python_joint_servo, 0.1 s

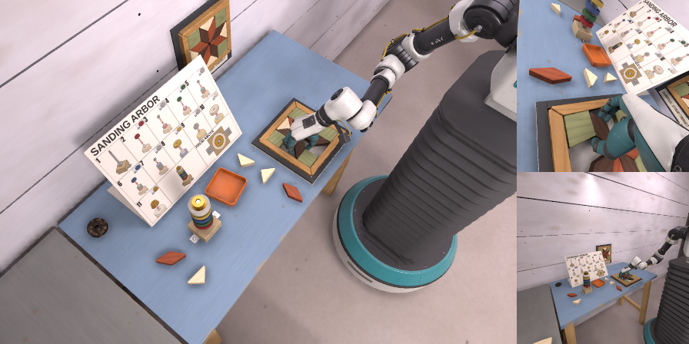R joints -17 30 114 -2 -71 56, 355 -409 28, 0 0 -100, 77 -64 0, 38, tips 15 21 124, 24 73 125, 6 73 125, -10 41 62, -22 40 56. Torso joints 390. Base. Camera 940 -83 1051, -37 -31 -88, -68 73 3
arm.servo_j([-0.293, 0.520, 1.996, -0.034, -1.244, 0.971])
arm.gripper.move(0.038)
arm.move_thumb(0.015, 0.021, 0.124)
arm.move_index(0.024, 0.073, 0.125)
arm.move_middle(0.006, 0.073, 0.125)
arm.move_ring(-0.010, 0.041, 0.062)
arm.move_little(-0.022, 0.040, 0.056)
torso.move(0.390)
base.move(0.000, 0.000, 0.000)

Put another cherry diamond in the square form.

arm.gripper.move(0.040)
arm.move_thumb(0.015, 0.020, 0.124)
arm.move_index(0.024, 0.074, 0.125)
arm.move_middle(0.006, 0.074, 0.125)
arm.move_ring(-0.010, 0.041, 0.065)
arm.move_little(-0.021, 0.039, 0.059)
